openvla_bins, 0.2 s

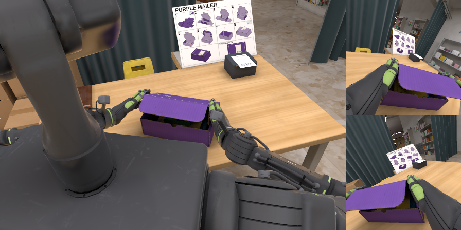R 81 25 820, -68 11 73, 49 -67 56, 24, tips 40 108 74, 26 142 98, 3 151 105, -18 145 97, -39 120 88. L -73 1 860, 89 33 31, -4 74 -68, 24, tips 38 -110 72, 27 -144 93, 4 -153 102, -17 -141 103, -40 -123 85. Base. Camera 1461, -6 -76 -64

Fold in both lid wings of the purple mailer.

137 129 125 128 128 128 98 133 125 129 128 128 128 128 128 128 128 128 128 128 128 128 119 127 131 128 128 128 93 127 128 129 128 128 129 128 128 128 128 126 125 128 128 128 128 128 128
